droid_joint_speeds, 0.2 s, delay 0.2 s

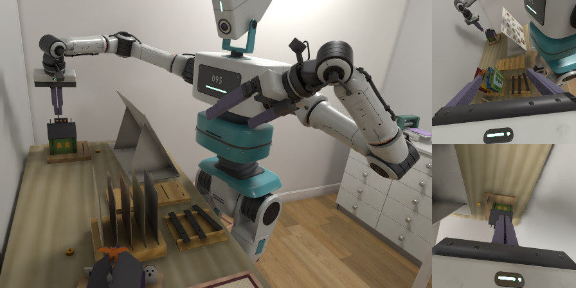R joints 113 53 -114 76 -92 99 -56, 504 -481 1046, -9 -33 -94, 97 -26 0, 2. L joints 16 76 22 116 136 -94 121, 323 258 1204, 9 -79 -61, -96 9 -26, 128. Torso joints 403. Base. Camera 830 729 1398, -65 -67 -36, -74 67 10

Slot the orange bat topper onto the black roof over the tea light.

[-0.01, 0.30, -0.02, -0.15, -0.18, -0.10, -0.41, 1.00, 0.01, 0.02, -0.02, -0.01, 0.01, 0.01, -0.01, 0.00, -0.003, 0.000, 0.000, 0.00]
